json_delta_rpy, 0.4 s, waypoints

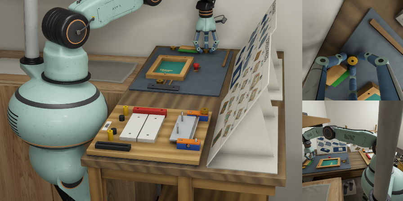R 684 182 27, 4 1 -100, -61 -79 -3, 35, tips 0 -26 147, 22 12 147, -22 13 147. Base. Camera -561 -1524 766, 44 79 -42, 86 -50 -3

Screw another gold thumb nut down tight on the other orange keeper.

{"arm": {"position": {"x": 0.2, "y": -0.3, "z": 0.3}, "rotation": {"roll": 0.0, "pitch": -0.1, "yaw": 0.0}, "grip": 0.17, "thumb": {"thumb_x": 0.0, "thumb_y": 5.0, "thumb_z": 0.0}, "index": {"index_x": -5.0, "index_y": -2.0, "index_z": 0.0}, "middle": {"middle_x": 5.0, "middle_y": -3.0, "middle_z": 0.0}}, "base": {"forward": -0.1, "left": 0.1, "turn_left": 0.0}}
